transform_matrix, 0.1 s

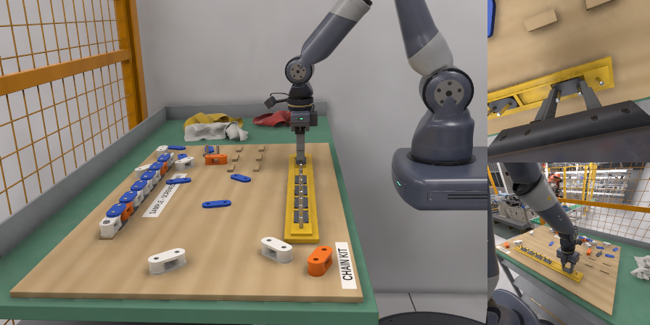R 414 -41 53, 1 0 -100, 0 -100 0, 45. Base. Camera 398 1256 422, 13 -95 -29, -99 -12 -5
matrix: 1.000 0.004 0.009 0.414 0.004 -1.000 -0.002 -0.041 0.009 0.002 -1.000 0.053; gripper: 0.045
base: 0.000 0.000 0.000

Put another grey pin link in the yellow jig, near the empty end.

matrix: 1.000 0.003 0.010 0.415 0.003 -1.000 -0.002 -0.041 0.009 0.002 -1.000 0.049; gripper: 0.035
